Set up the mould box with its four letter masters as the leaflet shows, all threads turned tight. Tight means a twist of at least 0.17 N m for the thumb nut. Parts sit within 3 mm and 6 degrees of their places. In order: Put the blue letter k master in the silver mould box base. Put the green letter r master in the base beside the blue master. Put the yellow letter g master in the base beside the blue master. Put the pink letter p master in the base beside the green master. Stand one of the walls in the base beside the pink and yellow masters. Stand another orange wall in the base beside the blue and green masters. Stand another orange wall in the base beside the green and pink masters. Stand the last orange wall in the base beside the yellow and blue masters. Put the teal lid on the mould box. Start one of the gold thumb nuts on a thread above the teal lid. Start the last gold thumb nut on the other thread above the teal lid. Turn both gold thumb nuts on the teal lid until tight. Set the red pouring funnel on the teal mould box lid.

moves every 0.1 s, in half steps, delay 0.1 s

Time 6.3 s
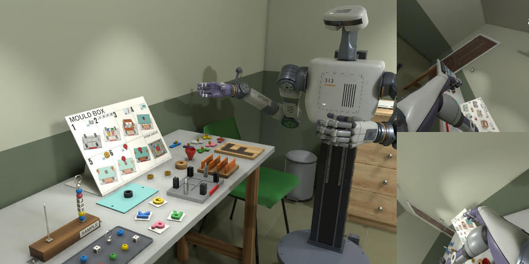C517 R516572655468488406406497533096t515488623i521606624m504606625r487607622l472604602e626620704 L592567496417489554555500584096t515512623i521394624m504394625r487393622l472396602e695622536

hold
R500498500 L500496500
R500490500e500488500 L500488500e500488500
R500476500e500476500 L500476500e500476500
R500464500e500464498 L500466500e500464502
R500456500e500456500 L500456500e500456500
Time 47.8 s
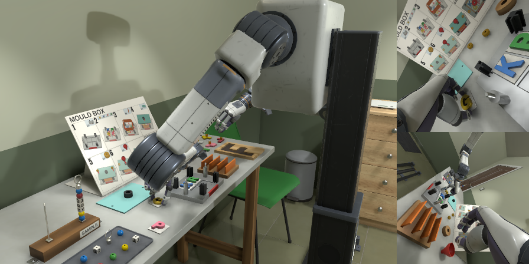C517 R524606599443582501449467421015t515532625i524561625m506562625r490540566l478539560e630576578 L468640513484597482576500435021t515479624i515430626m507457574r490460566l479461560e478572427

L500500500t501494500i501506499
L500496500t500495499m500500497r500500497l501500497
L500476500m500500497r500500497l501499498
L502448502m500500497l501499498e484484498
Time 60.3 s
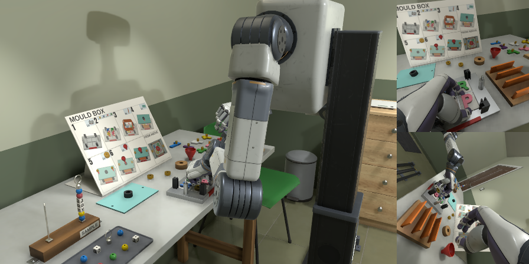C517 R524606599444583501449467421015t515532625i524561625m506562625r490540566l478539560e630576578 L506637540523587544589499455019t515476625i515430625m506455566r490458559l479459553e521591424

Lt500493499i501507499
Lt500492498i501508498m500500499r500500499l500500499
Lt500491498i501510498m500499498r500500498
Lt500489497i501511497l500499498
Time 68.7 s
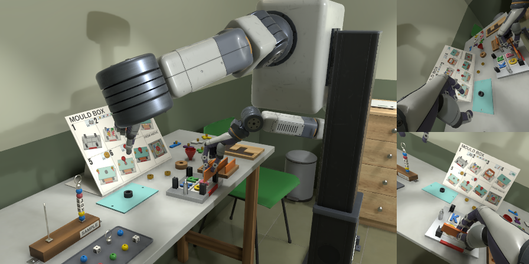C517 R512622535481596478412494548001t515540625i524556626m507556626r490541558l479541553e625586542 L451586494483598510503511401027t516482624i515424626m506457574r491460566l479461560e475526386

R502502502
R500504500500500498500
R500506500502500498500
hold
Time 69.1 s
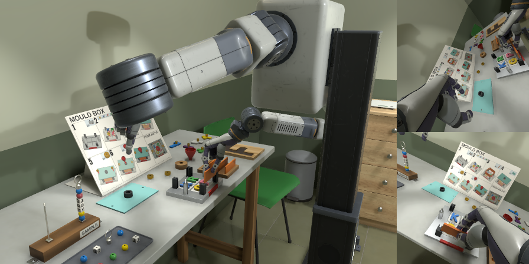C517 R512622535482596478412494548001t515540625i524556626m507556626r490541558l479541553e625586542 L451586494483598510503511401027t516482624i515424626m506457574r491460566l479461560e475526386

R500502500t502508497m499495497r499501499l500500499
hold
hold
hold
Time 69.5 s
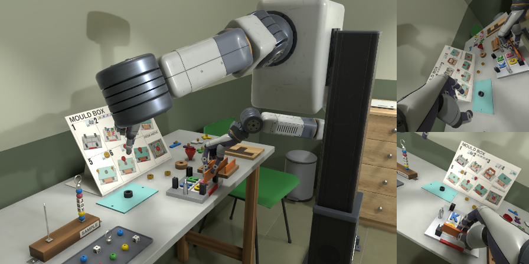C517 R512623535482596479412494547001t516540625i524555625m506556625r490542557l478541552e625586541 L451586494483598510503511401027t516482624i515424626m506457574r491460566l479461560e475526386

R498508498504498496500e491504507
R498518496507498493500e486508515
R498528498e487508525
R500532500e495504522
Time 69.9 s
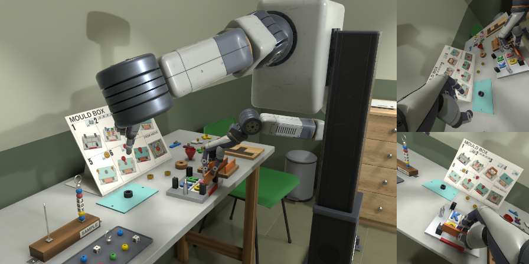C517 R512625534485597481412495546001t516539625i524555625m506556625r490542557l478541552e624587543 L451586494483598510503511401027t516482624i515424626m506457574r491460566l479461560e475526386

R500530500e499500512
R502524500
R500516500
R500510500
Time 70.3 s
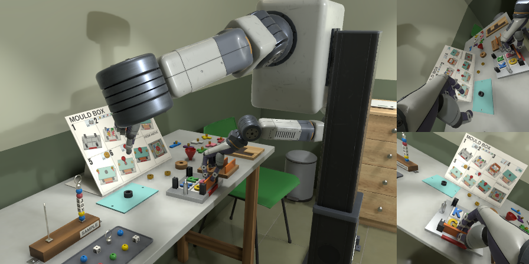C517 R512630534485597482412495546001t516540625i524555625m506556625r490542557l478541552e623587545 L451586494483598510503511401027t516482624i515424626m506457574r491460566l479461560e475526386

hold
hold
hold
Rt500504499i499498499m500498499
R500498500t500499500i500499500m500499500
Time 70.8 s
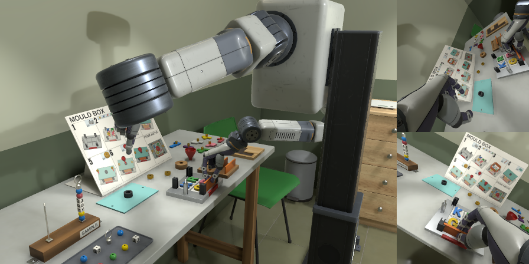C517 R512631534485597482412495546001t516540625i524555625m506556625r490542557l478541552e623587545 L451586494483598510503511401027t516482624i515424626m506457574r491460566l479461560e475526386

R500496500t500498500i500502500m500502500
R500492500t500496500i500504500m500504500
R500478500t500493500i500507500m500507500r500500502l500500502
R501462506i500505500m500505500r500500504l501498503
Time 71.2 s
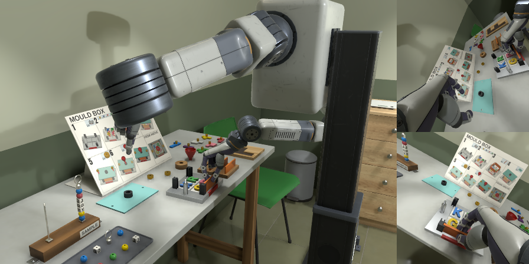C517 R512630534485597482412495547007t515536625i524558625m506559625r490542557l478541552e623587545 L451586494483598510503511401027t516482624i515424626m506457574r491460566l479461560e475526386

R505454543t500496500m500502500r500499503l501498505
R508456586498500498500r501497504
R512472618496500498500r500498504l500500504
R513486634496500498500l500500502
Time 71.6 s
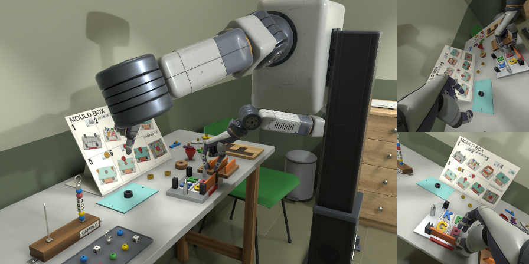C517 R513622544486597481412496547016t515531625i524562625m506562625r490540562l479539557e624586551 L451586494483598510503511401027t516482624i515424626m506457574r491460566l479461560e475526386

R514500639496500498500r500500502l500500502
R515506635496500498500r500500502e515454612
R514514620e515452598
R510522602496502500500r500501501
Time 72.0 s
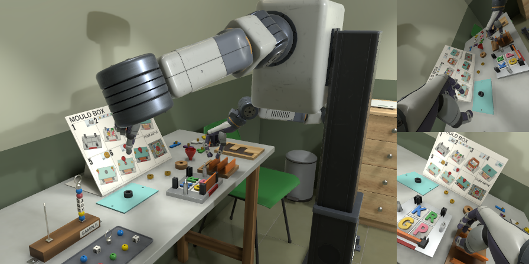C517 R516622571487597478411499546016t515531625i524562625m506562625r490539565l478539559e627580573 L451586494483598510503511401027t516482624i515424626m506457574r491460566l479461560e475526386

R508528569
R505528543
R502518516
R500508504
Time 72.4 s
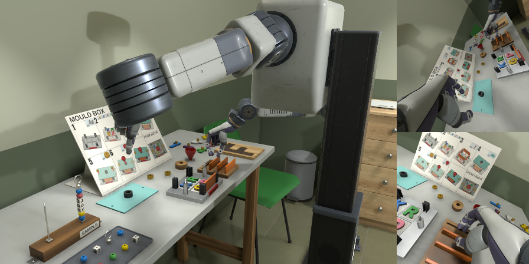C517 R518627584487596477412500547016t515531625i524562625m506562625r490540566l478539559e628574584 L451586494483598510503511401027t516482624i515424626m506457574r491460566l479461560e475526386

hold
hold
hold
R500516500
R500530500500498498500
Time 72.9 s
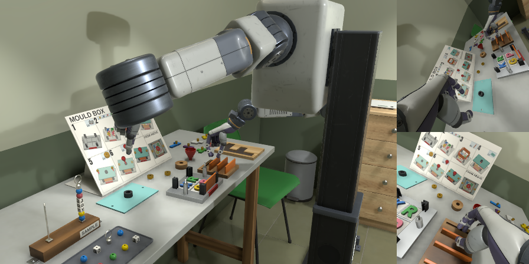C517 R518627584487596477412500547016t515531625i524562625m506562625r490540566l478539559e628574584 L451586494483598510503511401027t516482624i515424626m506457574r491460566l479461560e475526386

R500536498
R500528500
R500518498
hold
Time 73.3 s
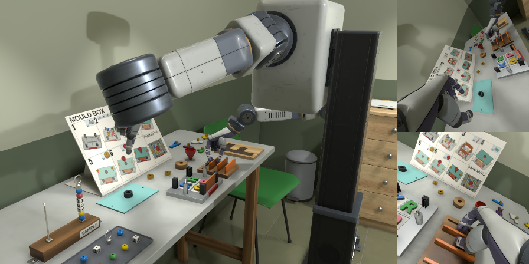C517 R518633584488597477411500546016t515531625i524562625m506562625r490540566l478539559e627575583 L451586494483598510503511401027t516482624i515424626m506457574r491460566l479461560e475526386

R500500500
hold
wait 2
Rt500506500i500495500m500496500
hold
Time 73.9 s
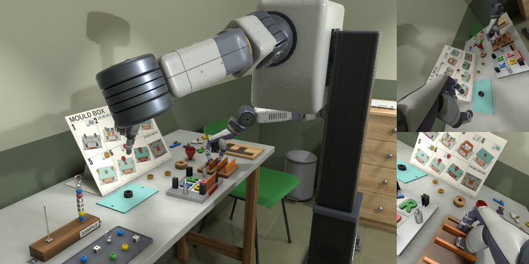C517 R518634584488597477411500546014t515532625i524561626m506561625r490540566l478539559e627575583 L451586494483598510503511401027t516482624i515424626m506457574r491460566l479461560e475526386

Rt500506500i500494500m500495500
Rt500506499i500494500m500495500
Rt500506500i500494500m500495500
Rt500501499i499498499m500495500
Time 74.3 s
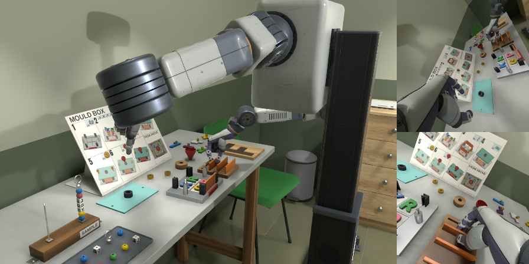C517 R518634584488597477411500546003t515538625i525555626m506556625r490540566l478539559e627575583 L451586494483598510503511401027t516482624i515424626m506457574r491460566l479461560e475526386

Rt500503499i499497499m500499500
Rt501508496i498496498m500498498r500500499l500500499
R500496500t501510497r500500497l501500497
R500476500
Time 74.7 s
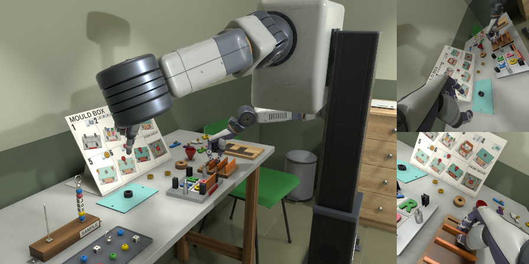C517 R518634584488597477411500546001t515538624i524554626m506555625r490540565l478539559e627575583 L451586494483598510503511401027t516482624i515424626m506457574r491460566l479461560e475526386

R496450496i499495499m500497499r500500497
R477436473r500500497l500500498
R454434446498498502500l500500498
R435448422r500500497l500501498 L498500500
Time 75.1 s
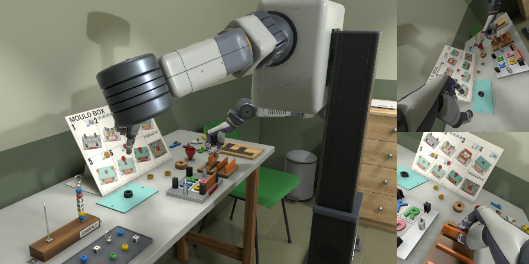C517 R515625581488597477411500546001t515539624i524554626m507555625r490540561l479539556e627575584 L451586494483598510503511401027t516482624i515424626m506457574r491460566l479461560e475526386

R424464409498498502500
R419480402498496500500r500501498l500501498
R419488404496496502500
R424494411
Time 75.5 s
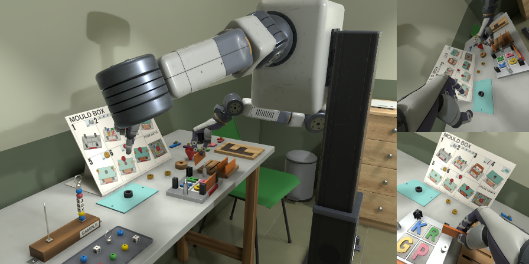C517 R500618563488596475410500544001t515539625i524554626m507555625r490541559l479540553e612586576 L451586494483598510503511401027t516482624i515424625m506457574r491460566l479461560e475526387

R433500418498498502500m499496498r499501499l500501499
R445506433498498500500
R461510453498498500500
R479510475
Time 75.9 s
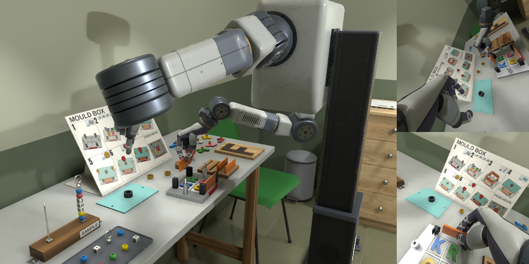C517 R488618549488596473410501543001t515538625i524554626m506555625r490542558l478541552e597592565 L451586494483598510503511401027t516482624i515424626m506457574r491460566l479461560e475526387

R493508491
R500504500
hold
hold
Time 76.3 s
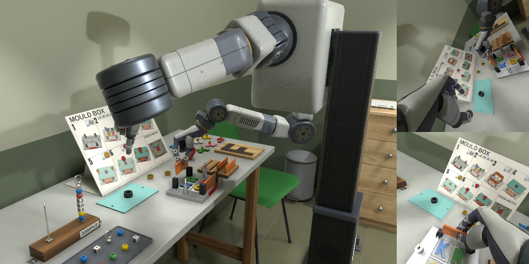C517 R486620546488595473410501543001t515538625i524554626m506555625r490542558l478542552e594593563 L451586494483598510503511401027t516482624i515424626m506457574r491460566l479461560e475526387

hold
R504504500499508510500
R506508499498512518500
R506508499498510514500
R502504498499506506500
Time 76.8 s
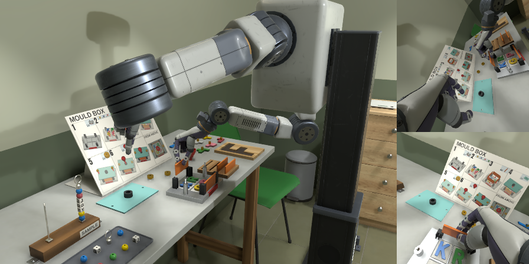C517 R486620547482594473412496547001t515538625i524554626m506555625r490542558l478542552e598593560 L450586494483598510503511401027t516482624i515424626m506457574r491460566l479461560e475526386

hold
hold
hold
hold
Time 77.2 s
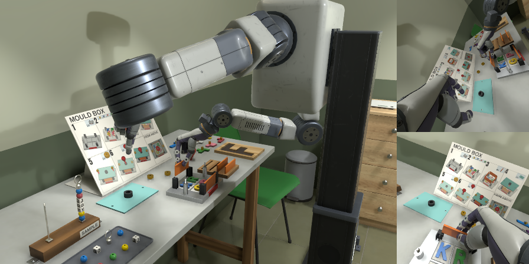C517 R486621546478594473413494549001t515538625i524554626m506555625r490542558l478542552e599593558 L451586494483598510503511401027t516482624i515424626m506457574r491460566l479461560e475526386

hold
R500502500
R500504502
R500506502
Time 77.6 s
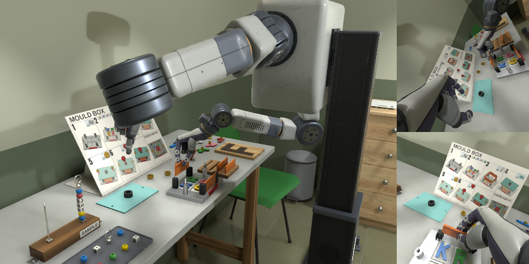C517 R486621546478594473413494549001t515538625i524554626m506555625r490542558l478542552e599593559 L451586494483598510503511401027t516482624i515424626m506457574r491460566l479461560e475526386

hold
R502504502
hold
R500506500
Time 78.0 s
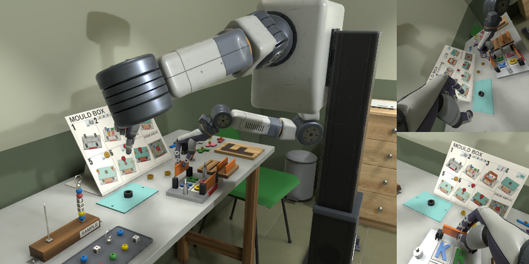C517 R486622547478594473413494549001t515538625i524554626m506555625r490542558l478542552e600593559 L451586494483598510503511401027t516482624i515424626m506457574r491460566l479461560e475526386

R500506500502500500500t500508497i500496498r500501500
hold
R500500500
hold
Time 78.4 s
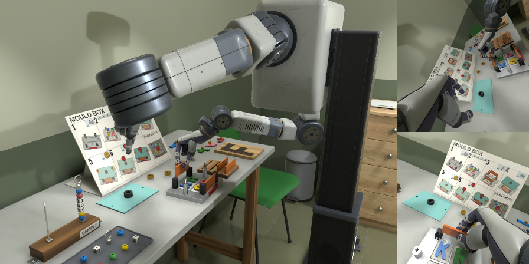C517 R486623547478594474413494549001t515538624i524554626m506555625r490542558l478542552e600593558 L451586494483598510503511401027t516482624i515424626m506457574r491460566l479461560e475526386

hold
R500496500
R500492500
R500488500
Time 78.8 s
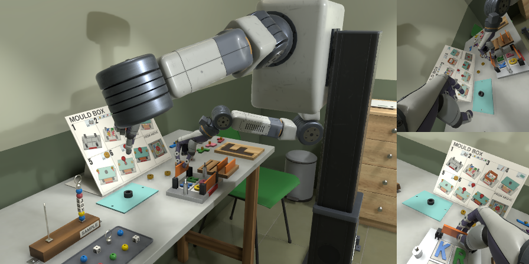C517 R486623547478594474413494549001t515538624i525554626m506555625r490542558l478542552e600593558 L451586494483598510503511401027t516482624i515424626m506457574r491460566l479461560e475526386

R500488500
R500490500
hold
hold
